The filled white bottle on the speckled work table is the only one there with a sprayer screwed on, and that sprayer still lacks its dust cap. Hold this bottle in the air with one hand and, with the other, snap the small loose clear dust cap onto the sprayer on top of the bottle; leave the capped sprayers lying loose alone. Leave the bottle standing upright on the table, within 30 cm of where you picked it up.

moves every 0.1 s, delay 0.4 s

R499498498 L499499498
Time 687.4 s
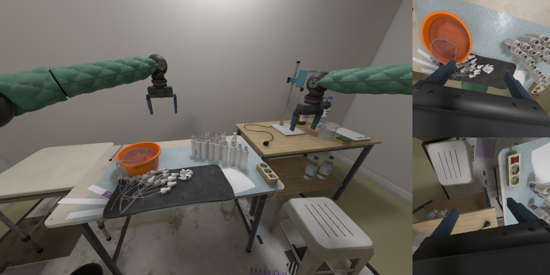C528 R619573408500600500401500484110e667503291 L444556424500600500599500517110e363520328

hold
R500498498
R501498498500501500500
R502497498501502501500
R503497498501502501500 L499498499
R504497497500503501500e497498504
R505497497500504501500e497496503
R505496496501504502500e498498502
R506497496501505502500e500500501
R507496495501505503500e500501500
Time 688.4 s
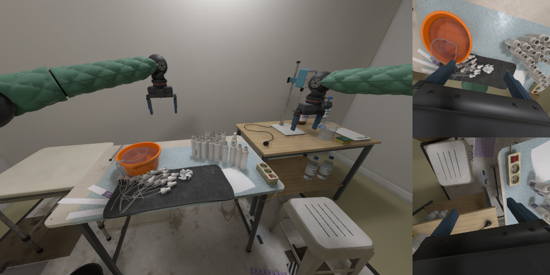C528 R620573408499600500401499486110e668504290 L444556424500600500599500517110e363521328

R508496495501506503500
R509497495501507503500e501501499
R509497495501507503500e501500499
R510497495501507504500e501501498
R510497494500508504500e502503497
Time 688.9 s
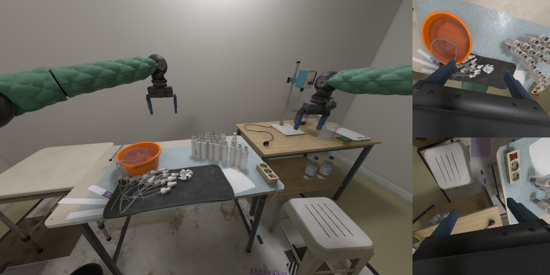C528 R624572406494600502400495495110e670504286 L444556424500600500599500517110e363520328

R511497494500509505500e502503498
R511497494501509505500e503503496
R511498494501510505500e504505495
R511498493501510505500e504506495
R511498493500510506500e504506495
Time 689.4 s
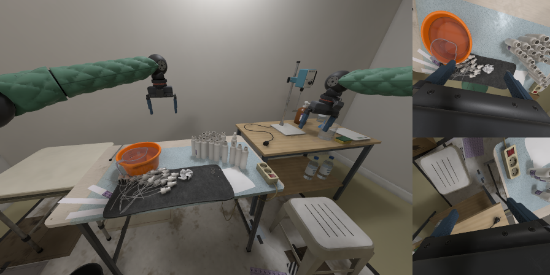C528 R629571404488599504401488508110e673507281 L444556424500600500599500516110e363521328

R511498494500511507500e504507495
R510499494500511507500e505508495
R510501494500511507500e505509495
R509501494500511508500e505510495
R509501495500512508500e505511495
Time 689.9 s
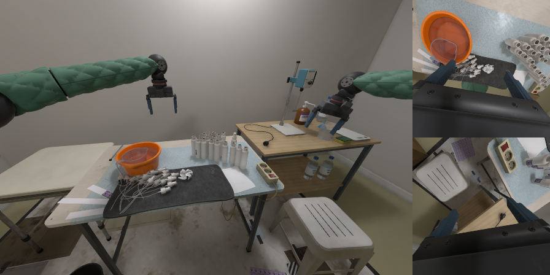C528 R635571402479597508406477525110e676510274 L444556424500600500599500516110e363521328

R508501495500512509500e506514496
R507502495499511509500
R506503496499511509500
R505503497499511509500
R504503497498512510500e506520499
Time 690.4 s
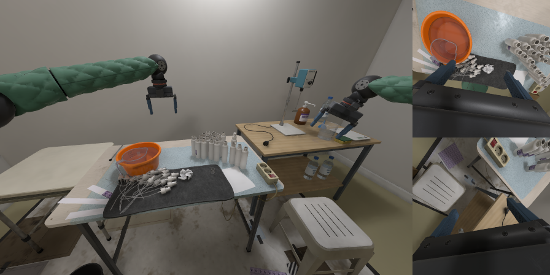C528 R640572400467594514418465544110e680516267 L444556424500600500599500516110e363521328

R503503498498512511500e507525500
R501504499498511511500e507527500
R500505500498511511500e506526502
R498504501497511511500e506528502
R497504502497511511500e506530504
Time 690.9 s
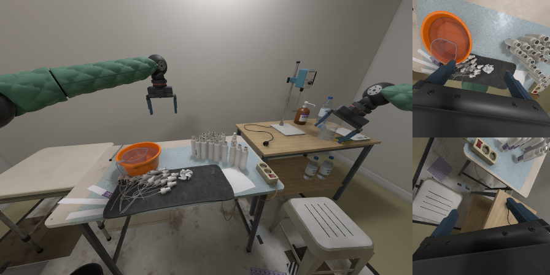C528 R643575399455587520436453561110e683523262 L444556425500600500599500516110e363521328

R495504503497510512500e505530507
R494504504496509512500e504529508
R492504505496509512500e504532509
R491502506496509512500e503530511
R490502507495509512500e502529512
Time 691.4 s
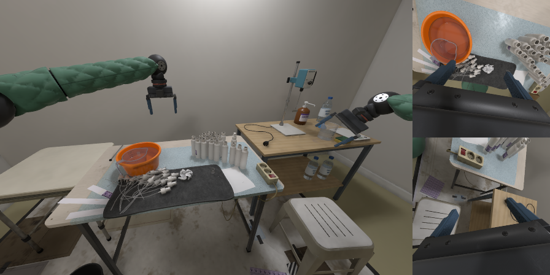C528 R643578401443578527460445574110e686532259 L444556425500600500599500516110e363521328

R489502507495508512500e502531512
R487500508495508512500e501528514
R486499509495507512500e500526515
R486501510494507512500e499525517
R484499511494506512500e499525518
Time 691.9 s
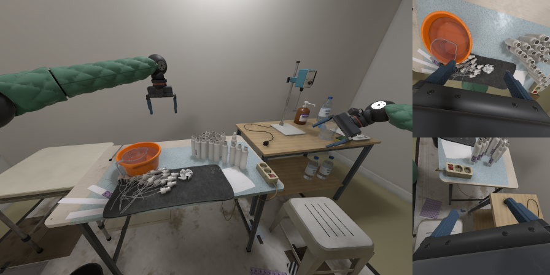C528 R639581404432566531485446583110e688542260 L444556425500600500599500516110e363521328

R483498511494506511500e498522519
R482497511494505511500
R482497511494504510500
R481497511495503510500
R480496512495503509500
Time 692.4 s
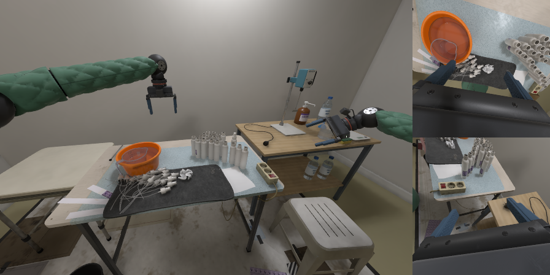C528 R632581410423554534507454589110e688552264 L444556425500600500599500516110e363521328

R480495511494502508500e494515522 Le506503504
R479494511494502508500
R476492513494501509500
R473493514493501509500
R476494513494501508500e492508526 Le506503505
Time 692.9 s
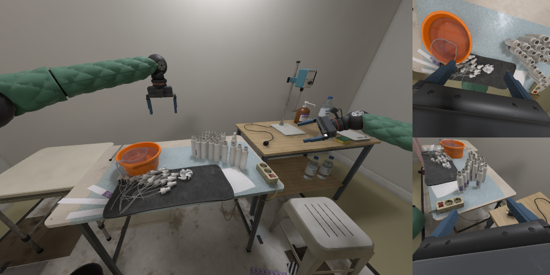C528 R623581417416543534520466592110e687559271 L444556424500600500599500516110e363521328

R479493510495501506500e493504523
R478490510496500506500e492504525
R478491509496499505500e492503524 L499498498
R480492509496499504500e492501523
R480491508496499504500e491501524
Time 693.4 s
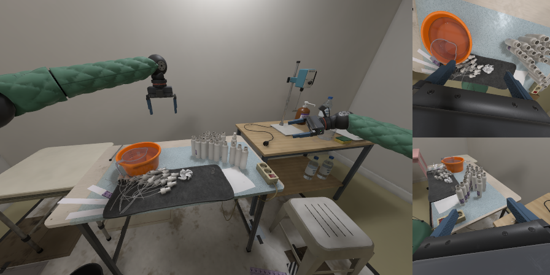C528 R613579423412535532525479594110e685563280 L444556424500600500599500516110e363521328

R481491508497499504500e492500521
R481491507497499503500e491500522
R482490507497499502500e491498522
R482491506498498502500e491497522
R483490506498498502500e491496521
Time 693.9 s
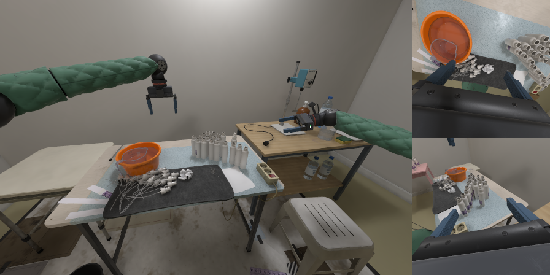C528 R602575428408529528525488596110e682563289 L444556424500600500599500517110e363521328

R484491505498499502500e492497519
R485491505498499501500e492497519
R486491504498499501500e491495518 Le506503505
R487491504498498501500e490494518
R488491503e491495517
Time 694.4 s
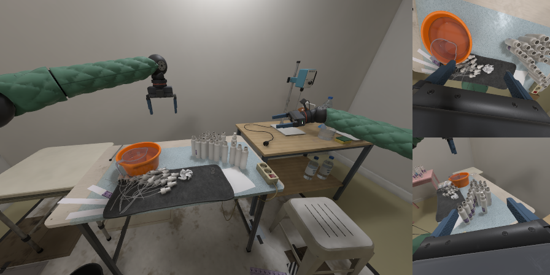C528 R593571433407527524523494597110e679561296 L444556424500600500599500517110e363521328

R488492503499499500500e492496514
R490492502499499500500e492495514
R490492502e492494514
R491492501499499500500
R492493501
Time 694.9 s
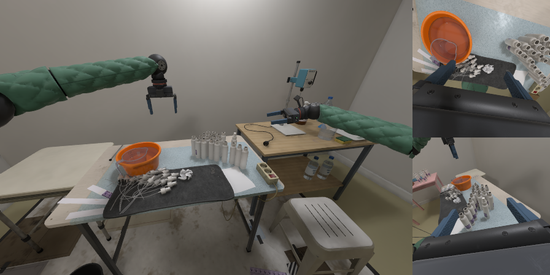C528 R587568435406526520521497598110e676558302 L444556424500600500599500517110e363520328

R494494501
R495494501
R495495500499499500500e494495509
R496496499
R497495499
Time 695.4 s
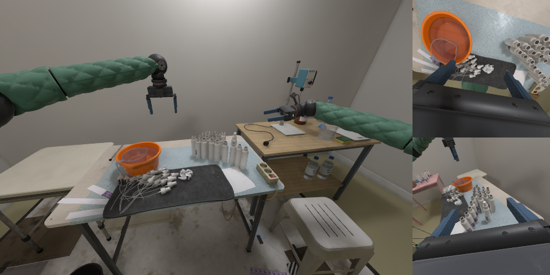C528 R582565437405526519519499598110e674555305 L444556424500600500599500517110e363520328

R498497499
hold
hold
R499498499
hold
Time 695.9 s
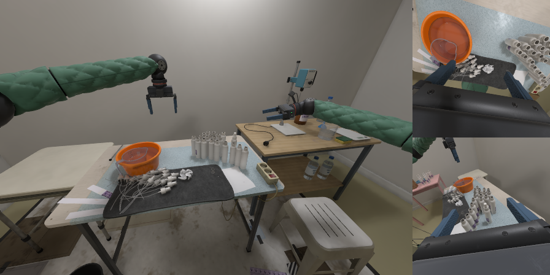C528 R581563437405526517518500598110e673554307 L444556424500600500599500517110e363520328

R498497499
R498496498
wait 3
R496499500500499500460 L503499496502505500460
R494500501500498500460 L509499494504511501460
R492501501500497500460e491508516 L517500490507521503460
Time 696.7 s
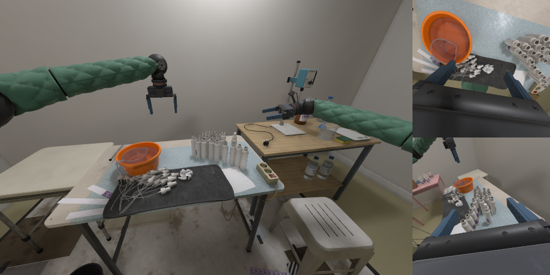C528 R580563437405526517518500598110e673553307 L444556424500600500599500517110e363520328

R493501502500497500461e491510515 L524501486510529504460
R493502502500497500500e490509517 L529503484512534506462
R491502502501497500500e490507516 L530505483512536508500
R489506503500496500500e488510519 L529506483512536510500
R487510505500495500500e485514524 L529509483512535511500
R486512506500494500500e483518525 L529511484511535513500e505504505
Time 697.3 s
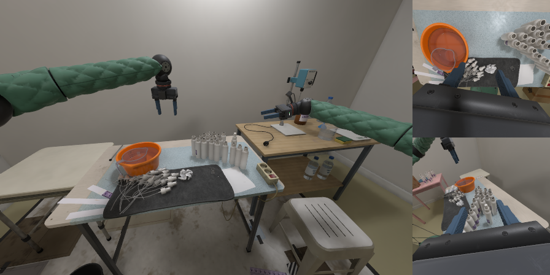C528 R578564438404526514515500599055e671556310 L451557421497600510599504489061e362520327

R486512505500494500500e482519525 L528513485510534515500e510499507
R487513504500494500500e482520523 L528514485510533516500e512497507
R487514504500494500500e481521523 L528516484510533518500e514497508
R489515504500495500500e482522521 L526518484510532520500e517498510
R489517503500495500500e482523520 L526520485510531521500e519497511
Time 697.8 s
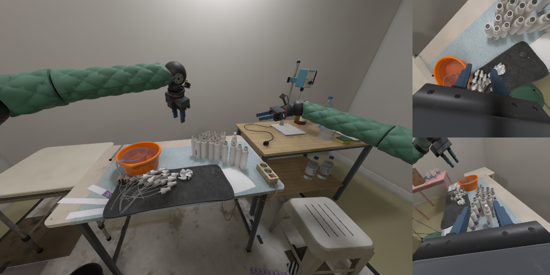C528 R573569441404526506507500600052e667560318 L466561413493594534570529435042e362520327

R490519503500495500500e482525519 L526524485510531523500e522495512
R491518503500495500500e481525518 L526525486509530524500
R492519502501495500500e481526517 L525526485509528526500
R492519501501496500500e482527515 L524528485509527527500
R493518501500497500500e483525513 L523530486508525528500
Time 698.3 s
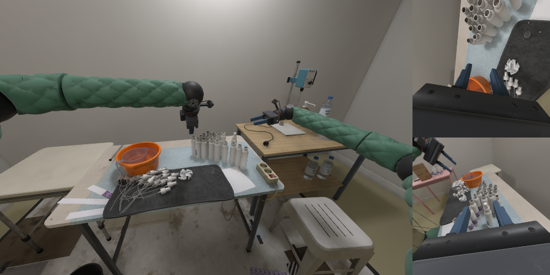C528 R567578444403526496496500600052e660570325 L481571405490583555510556418042e368516330

R494517501500497500500e482526513 L522532487508524530500
R495518501500497500500e482525512 L521535488508523531500
R495518501500497500500e483521511 L520537488508521532500
R495513501e487512509 L518538489508519532500
R496510500 L517540489507517531500
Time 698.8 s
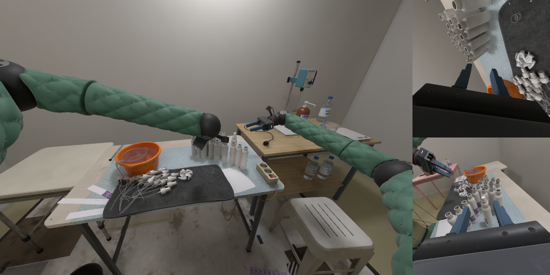C528 R563588446404526489489500599052e654582331 L494586398487566574444557439042e383510335

R498506499 L516542489506513526500
R498505499500499499500 L514541490504509519500e553518515
R498505500 L509534493502505511500e537519512
R497505500 L504523496
L501510497
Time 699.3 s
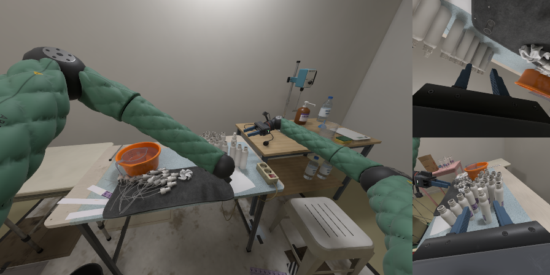C528 R561597447404525485485500599052e649589333 L504607393485546588405517475042e411505342

hold
hold
L500499499
hold
R499499499
